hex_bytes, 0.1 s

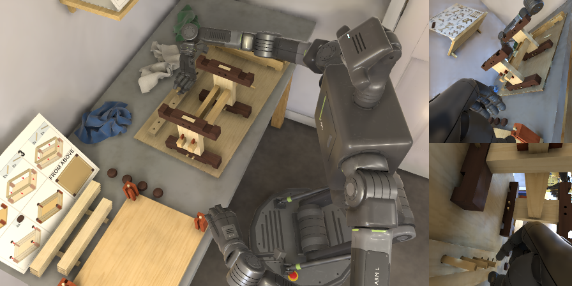R -183 1147 1025, -63 68 -38, 51 0 -86, 9, tips 15 29 125, 15 64 125, 6 44 74, -10 40 66, -21 39 59. L -9 1032 406, -24 90 37, 19 42 -89, 41, tips 15 -19 125, 21 -74 126, 5 -75 126, -13 -75 121, -27 -77 110. Base. Camera 1223, -3 83 55, 100 3 0

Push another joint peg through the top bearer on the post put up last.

8107F6814800800800E77800800800800800800800800800800800800800800800800800800800800800940800800800800800800800800800800800800800800800800800800
